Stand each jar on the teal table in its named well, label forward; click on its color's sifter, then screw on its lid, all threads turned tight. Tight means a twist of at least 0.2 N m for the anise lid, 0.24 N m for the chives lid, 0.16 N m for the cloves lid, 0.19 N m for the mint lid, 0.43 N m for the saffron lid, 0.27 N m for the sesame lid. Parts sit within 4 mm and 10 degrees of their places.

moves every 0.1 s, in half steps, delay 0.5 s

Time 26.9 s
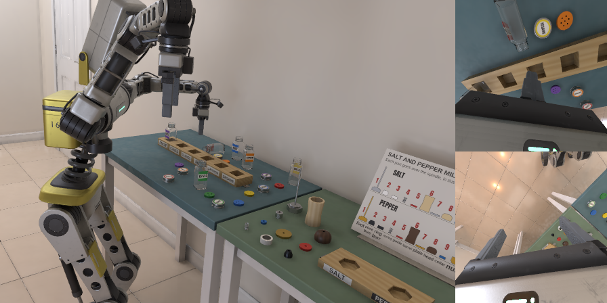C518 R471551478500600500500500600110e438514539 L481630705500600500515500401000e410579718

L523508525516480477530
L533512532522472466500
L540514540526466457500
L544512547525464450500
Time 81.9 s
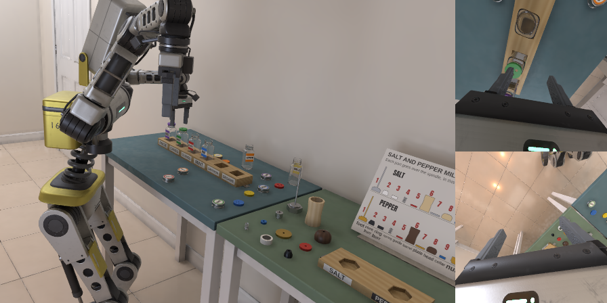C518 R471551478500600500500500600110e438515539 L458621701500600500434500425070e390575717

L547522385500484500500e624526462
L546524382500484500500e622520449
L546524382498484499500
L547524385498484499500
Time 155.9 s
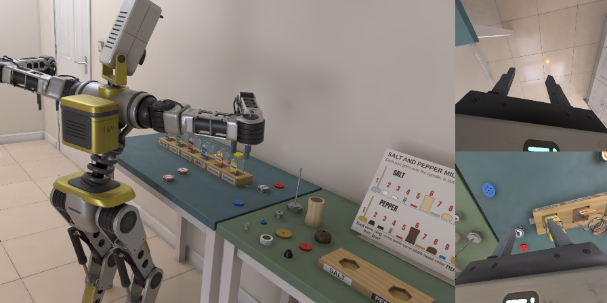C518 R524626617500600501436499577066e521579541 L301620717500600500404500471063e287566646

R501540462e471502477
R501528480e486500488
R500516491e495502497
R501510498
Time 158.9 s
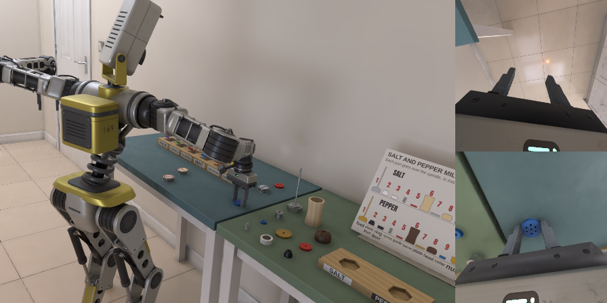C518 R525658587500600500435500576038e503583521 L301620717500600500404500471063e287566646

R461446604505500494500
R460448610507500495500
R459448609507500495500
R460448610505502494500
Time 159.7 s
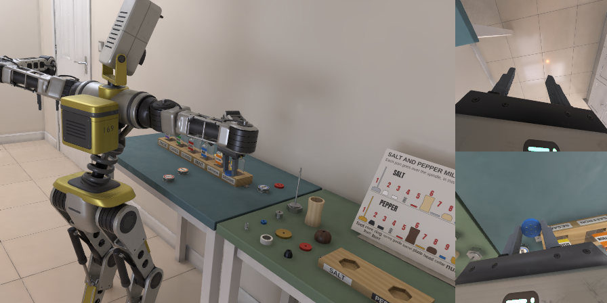C518 R513636619507600505436500577038e522579545 L301620717500600500404500471063e287566646

R457468617505500494500
R457480617508500493500
R458488611508500493500
R466500590507498495500e470488586
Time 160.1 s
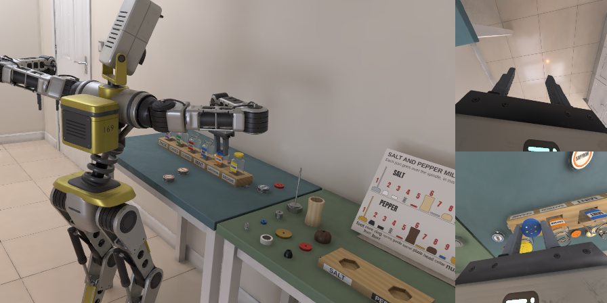C518 R504626643513599510437501577038e529570573 L301620717500600500404500471063e287566646

R476510566504498496500e473492563
R487516538504500497500
R495518518
R499512506
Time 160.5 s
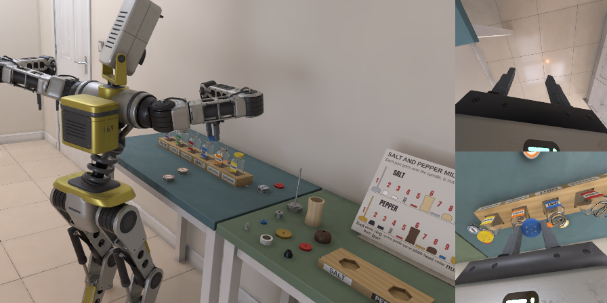C518 R495620669518597514437501578038e525565601 L301620717500600500404500471063e287566646

R499508502
hold
R501502498
hold
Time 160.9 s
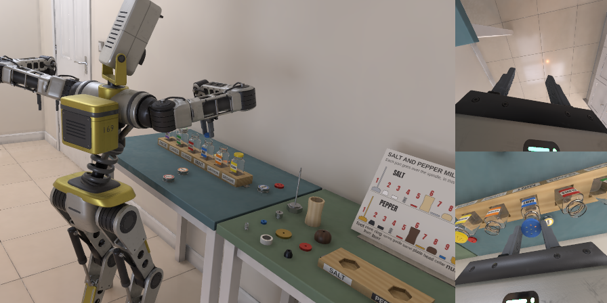C518 R491623679520597516437500578038e521564610 L301620717500600500404500471063e287566646

hold
hold
R498508499
R499514497
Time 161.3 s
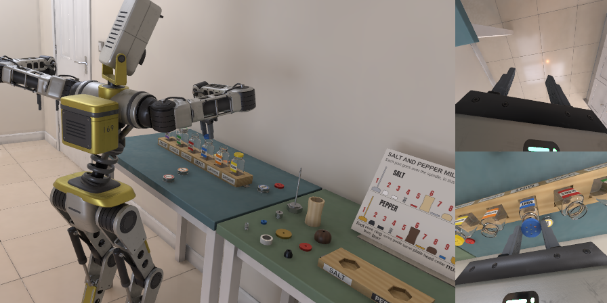C518 R491624679520597516437500577038e521565611 L301620717500600500404500471063e287566646

R501514498
R502510501
R504506504
R508504506
R506502505491500509500
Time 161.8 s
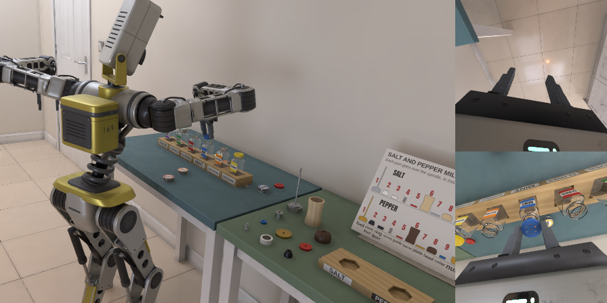C518 R491625679520597516437500577038e521566611 L301620717500600500404500471063e287566646

R504502502482500522500
R500504500479500528500
R498506499481500524500
R496506498488500514500
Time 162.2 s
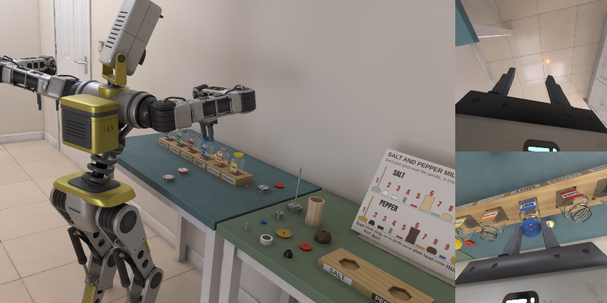C518 R492627679520597516437500577038e521567611 L301620717500600500404500471063e287566646

R496504498
R497502496
hold
hold
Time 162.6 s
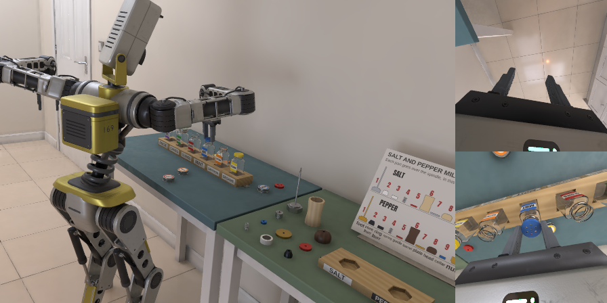C518 R492628679504600503437500577038e520569613 L301620717500600500404500471063e287566646

hold
R500508500
R500516500
R500522500
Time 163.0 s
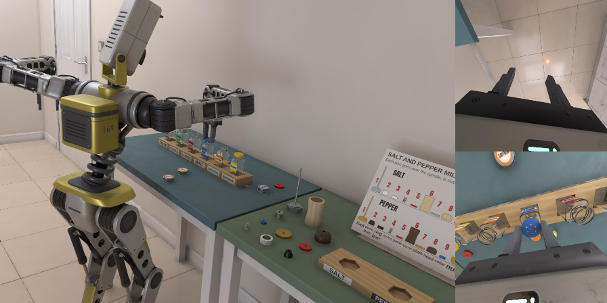C518 R491629679500600500437500577038e520570613 L301620717500600500404500471063e287566646

R500530500
R500536500
R500540500
hold
R501528498
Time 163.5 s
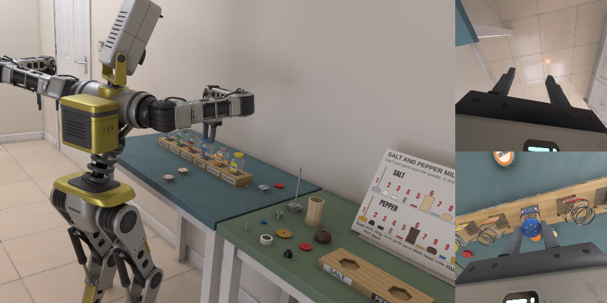C518 R491629679500600501437500577038e521570613 L301620717500600500404500471063e287566646

R501514498
R500500500
R500488500
R500478500
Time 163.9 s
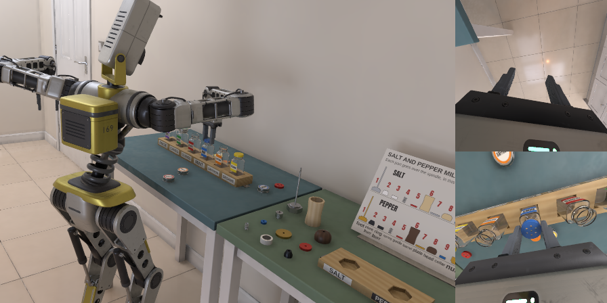C518 R491631679501600501437499577039e521571613 L301620717500600500404500471063e287566646

R500480500
R500490500
hold
R500498500
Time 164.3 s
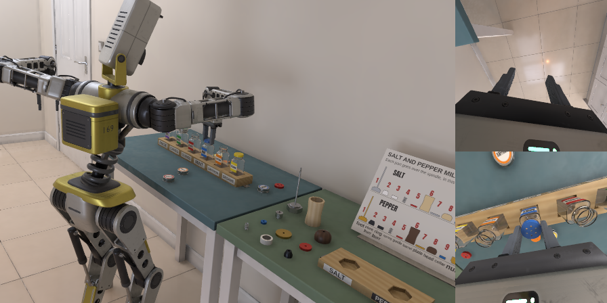C518 R492630679500600500437500577038e521571613 L301620717500600500404500471063e287566646

hold
hold
R500512500
R500524500
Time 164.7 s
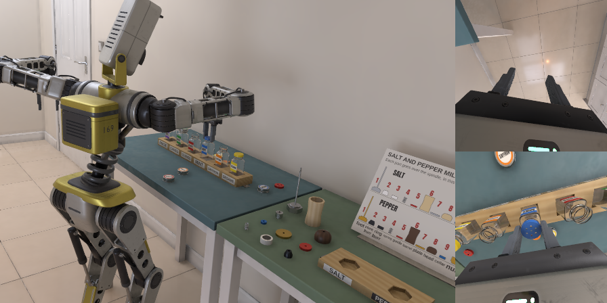C518 R492627679500600500437500577038e520569613 L301620717500600500404500471063e287566646

R500520500
R500508500500500500518
hold
hold
hold
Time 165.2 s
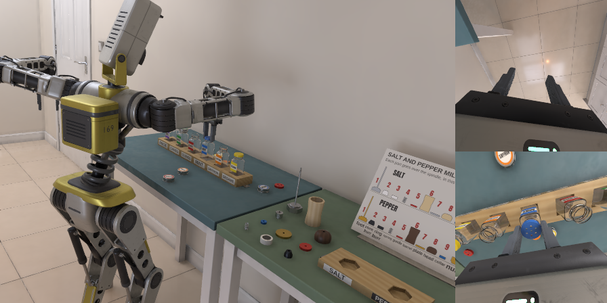C518 R492629679500600500437500577038e521571613 L301620717500600500404500471063e287566646

R500498500
R500488500
R504474502500504500500
R513460509500518500500
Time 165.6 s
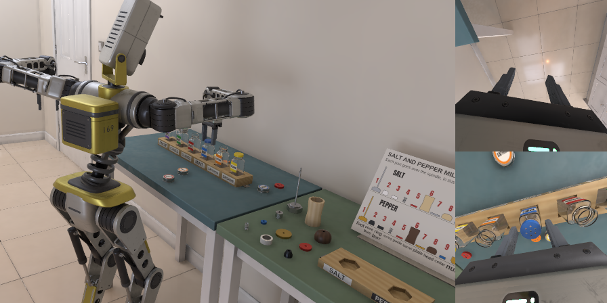C518 R492631679500600500437500577056e521571613 L301620717500600500404500471063e287566646

R524454519500534500500
R540476531500558500500e489480512
R555508541500576500497e487496521
R561546544500582500500
R560574541500580500500
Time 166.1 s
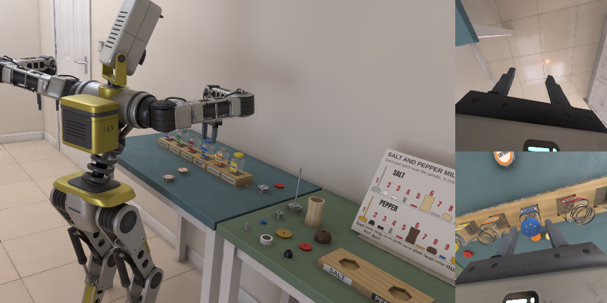C518 R492627679500600500439500579056e520569613 L301620717500600500404500471063e287566646

R550582534500566500500
R536576527501550498500
R523562516501532498500
R513546509501518498500
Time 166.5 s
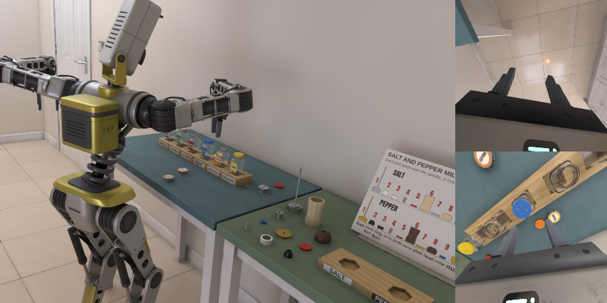C518 R502624687500600500483500598053e518569617 L301620717500600500404500471063e287566646

R506530505
R501518503500502500500
R500510500
R500506500
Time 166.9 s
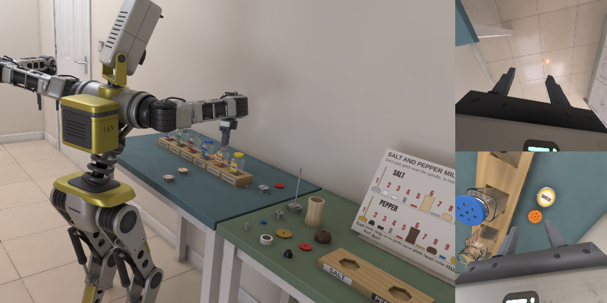C518 R512641694500600499528501596053e515577623 L301620717500600500404500471063e287566646

hold
R500502500
hold
hold
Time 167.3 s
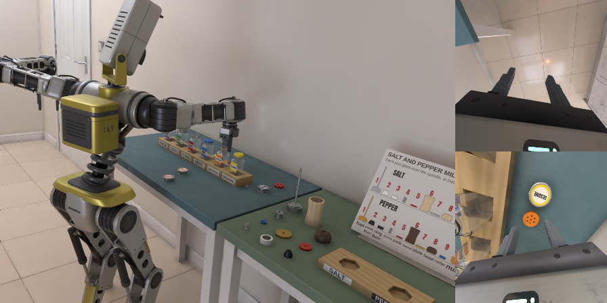C518 R513647695500600499534501594053e514580624 L301620717500600500404500471063e287566646

hold
R500510500
R500520500
R498532499
R498538499
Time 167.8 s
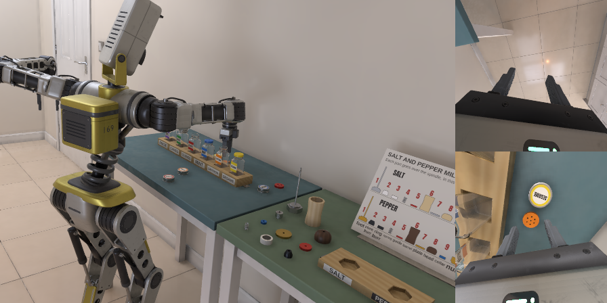C518 R513648695500600500534500594053e514580624 L301620717500600500404500471063e287566646

R500536500
R500526500
R500512500
R500504500
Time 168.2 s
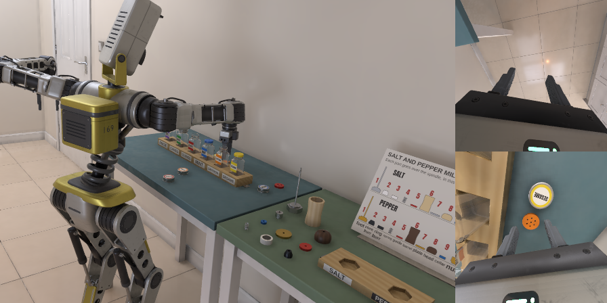C518 R513652695500600499534501594053e513582624 L301620717500600500404500471063e287566646

hold
R500500500500500500475
hold
hold
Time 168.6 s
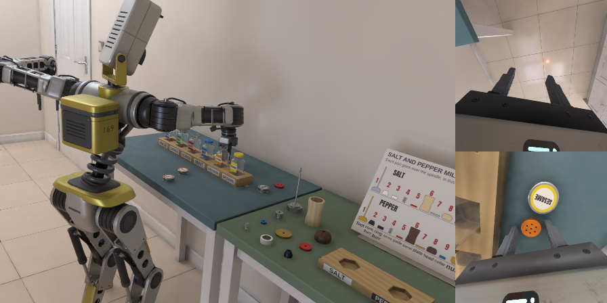C518 R513658695500600499534501594053e513585625 L301620717500600500404500471063e287566646

hold
hold
hold
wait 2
R500486500
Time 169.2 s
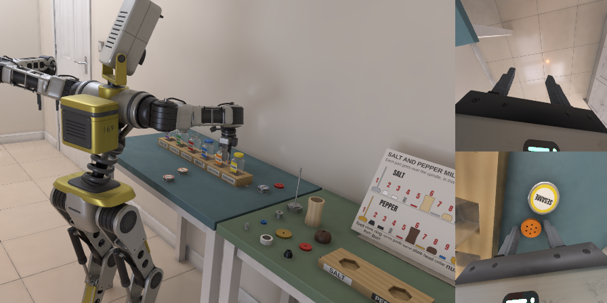C518 R513658695500600499534501594038e513585625 L301620717500600500404500471063e287566646

R500468500
R498442495501500498500
R498420486499500497500
R494406468498500495500
R489402445496502489500
R488406427494502486500e525434445
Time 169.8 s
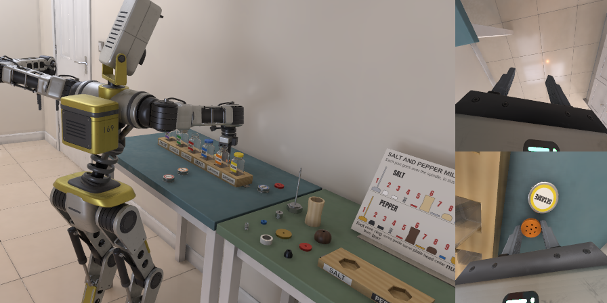C518 R513654695500600500534500594038e513583624 L301620717500600500404500471063e287566646

R485418414490502484500
R483442409491502482500
R485464410492500480500
R488490427492500485500
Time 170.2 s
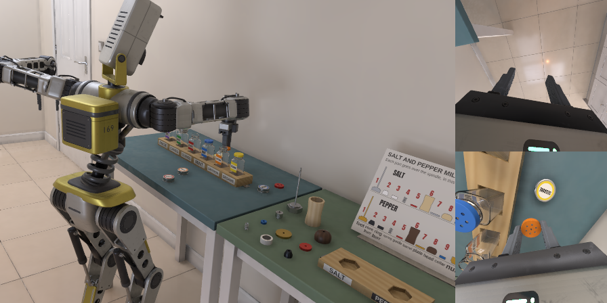C518 R512635688505600499534499594038e518572617 L301620717500600500404500471063e287566646

R490508448494502490500
R495516470
R497516487499500497500
R499512497
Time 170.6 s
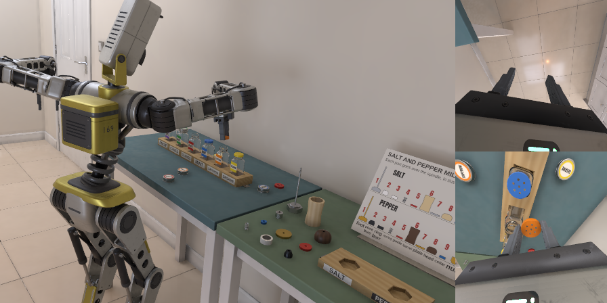C518 R508621668519598494535499594038e523562604 L301620717500600500404500471063e287566646

R500506500
R500504500
hold
R500502500
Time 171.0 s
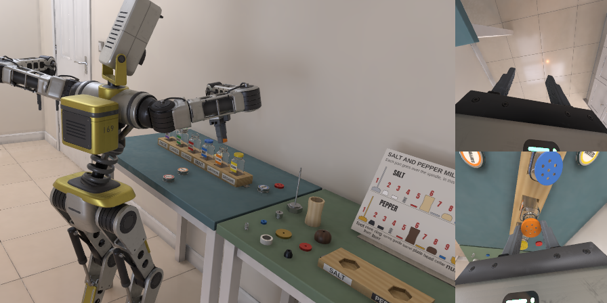C518 R507623661524597491535499594038e524563600 L301620717500600500404500471063e287566646

hold
hold
hold
R500508500
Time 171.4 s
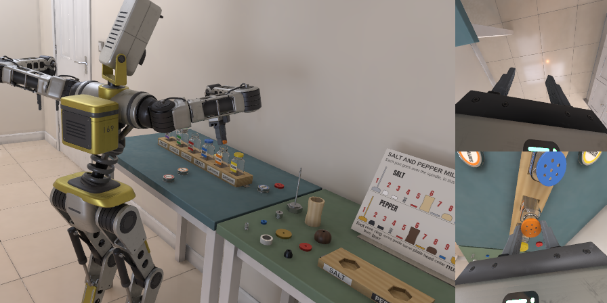C518 R507624661524597491535499594038e524563601 L301620717500600500404500471063e287566646

R501514498
R503514499
R505510498
R508506497
R509502496499500502500
R508502497504500513500
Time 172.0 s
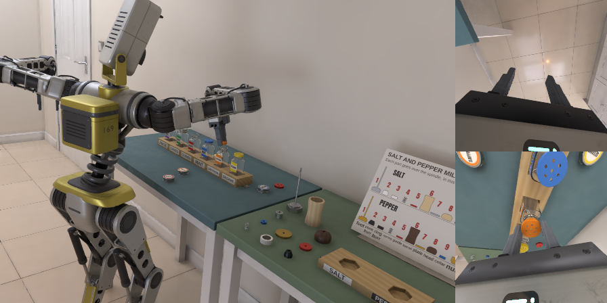C518 R507626660524597491535500594038e525564601 L301620717500600500404500471063e287566646

R503502499510500525500
R500504500512500530500
R499506502512500530500
R497506501508500520500
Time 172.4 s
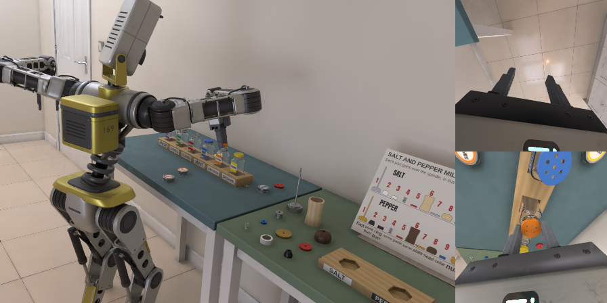C518 R508627660524597491535500594038e525565600 L301620717500600500404500471063e287566646

R496504503
hold
R497500501
hold
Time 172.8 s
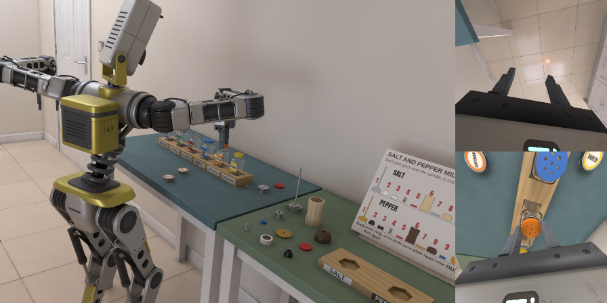C518 R509628660503600499535500594038e528568591 L301620717500600500404500471063e287566646

hold
R500508500
R500516500
R500522500
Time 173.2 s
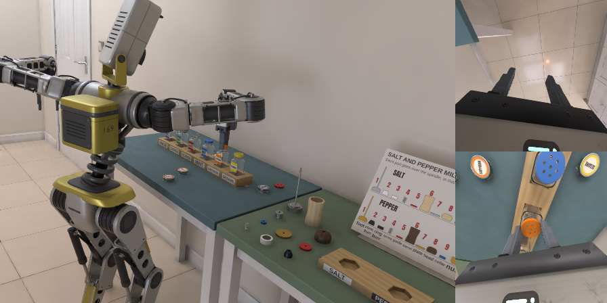C518 R508629660500600500535500594038e528569591 L301620717500600500404500471063e287566646

R501530498
R501534498
R500536500
R501536498
R501532498
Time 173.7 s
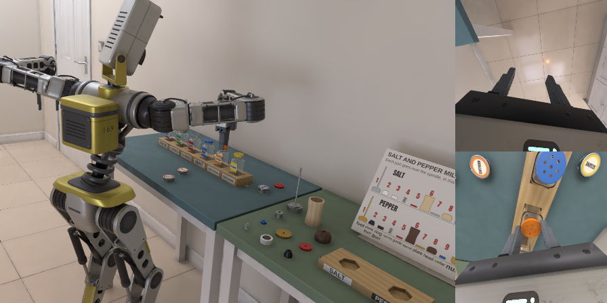C518 R508629660500600501535499594038e528569591 L301620717500600500404500471063e287566646

R501518498e500498500
R501504498
R500492500
R498482499
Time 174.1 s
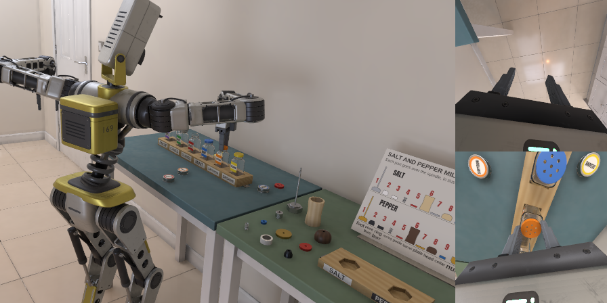C518 R508630660501600501535498594039e528570591 L301620717500600500404500471063e287566646

R500480500
R500490500
hold
hold
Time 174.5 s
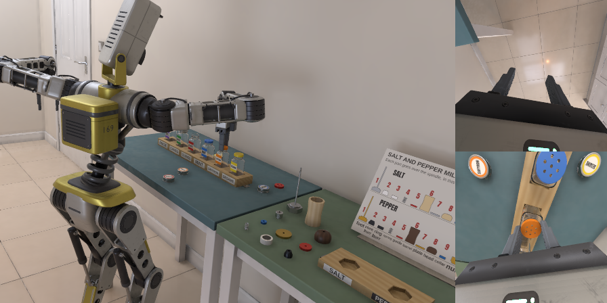C518 R508630660500600501535499594038e528569591 L301620717500600500404500471063e287566646

R500510500
R500518500
R500514500
R500506500500500500518
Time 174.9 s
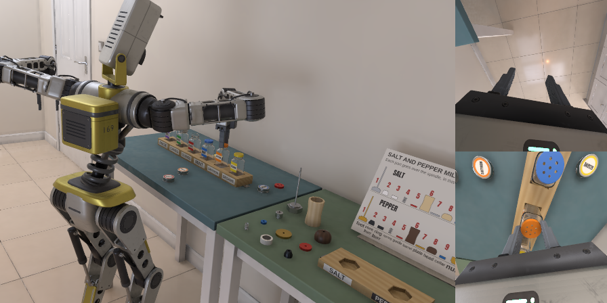C518 R508627660500600500535500594038e528568591 L301620717500600500404500471063e287566646

hold
hold
hold
R500498500
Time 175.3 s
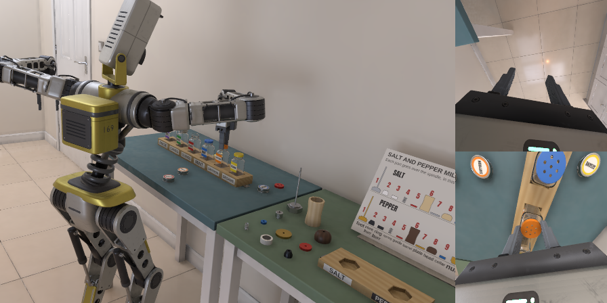C518 R508630660500600500535500594038e528569591 L301620717500600500404500471063e287566646

R503486499
R509472496
R534460486
R564458474
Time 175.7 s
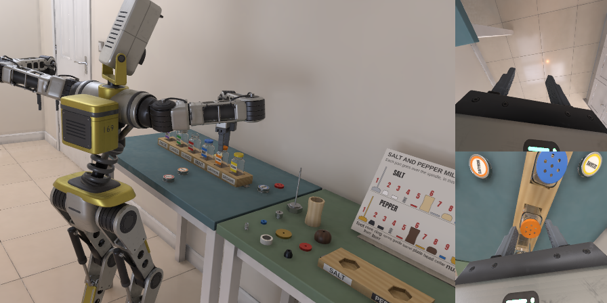C518 R508630660500600500535500594056e528569591 L301620717500600500404500471063e287566646

R592476464
R609500456500500500509
R615520455e503512454
R613530454498498499500e501512462
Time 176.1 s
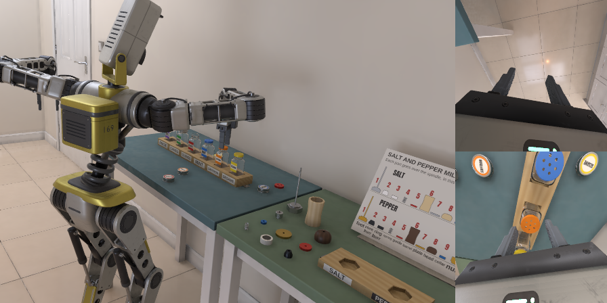C518 R511624659500600500535500594056e528568588 L301620717500600500404500471063e287566646

R609542456e501514476
R604556458
R598562462
R590564464
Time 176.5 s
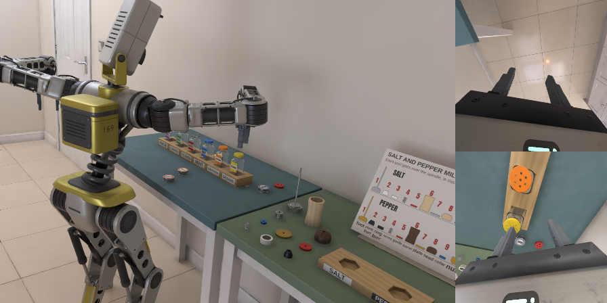C518 R534623650500600500535500594065e529570577 L301620717500600500404500471063e287566646

R568560472
R545552482
R524536492
R510522498
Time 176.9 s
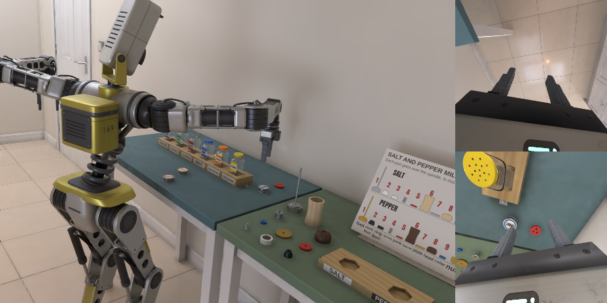C518 R557635640499600500534500594065e530574574 L301620717500600500404500471063e287566646

R502512501
R500506500
R500504500
hold
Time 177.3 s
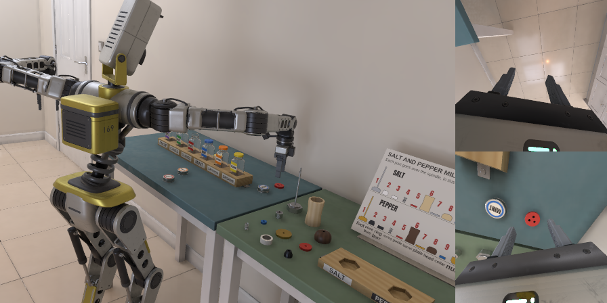C518 R569646636500600500534501594065e530578576 L301620717500600500404500471063e287566646

hold
hold
R499510502
R499522502
